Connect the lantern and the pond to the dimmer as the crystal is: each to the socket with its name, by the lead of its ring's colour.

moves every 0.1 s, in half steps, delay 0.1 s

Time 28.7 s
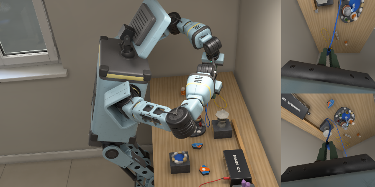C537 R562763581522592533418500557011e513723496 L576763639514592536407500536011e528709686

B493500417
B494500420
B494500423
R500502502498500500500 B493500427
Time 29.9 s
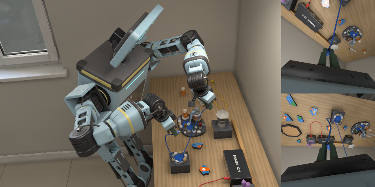C537 R511763523537592513466500594011e422723482 L557763563532592521445500583011e544709628

B498500475
B498500482
B499500489
B500500495
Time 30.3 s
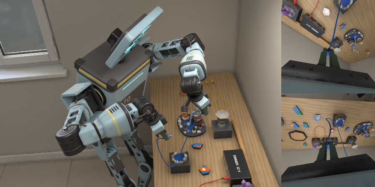C537 R502763519538592510474500596011e411723485 L551763554534592519451500587011e544709621

hold
hold
hold
hold
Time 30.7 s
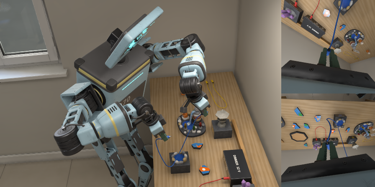C537 R502763518537592510475500597011e410723485 L550763553534592518452500588011e544709620

R495514505500502500500 L501514494500504500500
R487534509500506502500 L503534485500510498500
R478560514500508502500 L505560475502516498500
R473578519500512502500 L505576464501522496500
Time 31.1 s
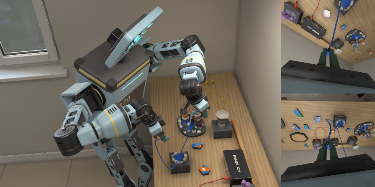C537 R500767519537592509477500597011e409724485 L551767552535592517455500589011e544711619

R468590525498514502500 L506590460501526496500
R465596527498514502500e491528496 L506594458499528496500e494546471
R465598527500514502500e495528495 L508596458499528496500e490548469
R467596527501514504500 L508596458499528496500e490554469
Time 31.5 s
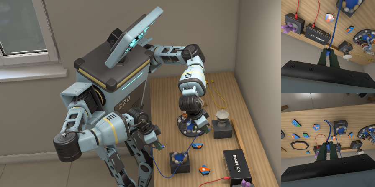C537 R494785524536593505486500599011e407730484 L552785544540591512472500596011e543721613

R472594526501512504500 L509598464499526496500e493558475
R483590526500510502500 L511592471499522496500e492556479
R489588527500508502500 L511590482500516498500e493554485
R495584527498506500500 L514584489500512498500e496552489
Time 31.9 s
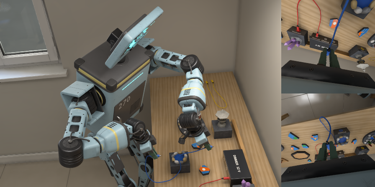C537 R488806530535594502495500600011e409738483 L554805536545589504491500600011e541733607

R501580526500506500500 L516584497500510498500e498552492
R507574525500504500500 L516578501500506498500e499548496
R512570522 L515572505e498544498
R512566522 L514570511500502500500e500542500
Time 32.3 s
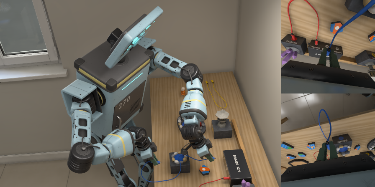C537 R488823536534594500499500600011e417747483 L557823535546589501498500600011e540743605

R514550518 L512552510
R509536513 L510536508
R503520507 L505520503
R503510504 L502510502
